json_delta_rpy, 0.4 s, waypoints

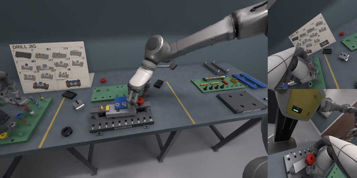R 450 -89 118, 1 0 -100, -59 81 0, 47, tips 13 19 134, 26 82 135, 7 82 135, -11 44 70. L 461 380 193, 0 0 -100, -97 -23 0, 6, tips 16 -34 134, 17 -67 135, 7 -47 80, -11 -43 71. Base. Head -9 41. Camera 137 -13 465, 74 -12 -66, -16 -99 0

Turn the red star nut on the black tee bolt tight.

{"right": {"position": {"x": -0.6, "y": 0.8, "z": 0.0}, "rotation": {"roll": 0.1, "pitch": 0.6, "yaw": 53.2}, "grip": 0.46, "thumb": {"thumb_x": -0.1, "thumb_y": -0.5, "thumb_z": 0.0}, "index": {"index_x": 0.0, "index_y": 0.1, "index_z": 0.0}, "middle": {"middle_x": 0.0, "middle_y": -0.3, "middle_z": 0.0}, "ring": {"ring_x": 0.0, "ring_y": 0.2, "ring_z": 0.2}}, "left": {"position": {"x": 0.5, "y": 0.9, "z": -0.7}, "rotation": {"roll": -0.1, "pitch": 0.0, "yaw": 0.0}, "thumb": {"thumb_x": 0.0, "thumb_y": 0.0, "thumb_z": -0.8}, "index": {"index_x": -0.1, "index_y": 0.2, "index_z": -0.1}, "middle": {"middle_x": -0.1, "middle_y": -0.1, "middle_z": 0.2}, "ring": {"ring_x": 0.0, "ring_y": 0.0, "ring_z": 0.1}}, "base": {"forward": 0.2, "left": 0.0, "turn_left": 0.0}, "head": {"pan": 0.2, "tilt": 0.0}}
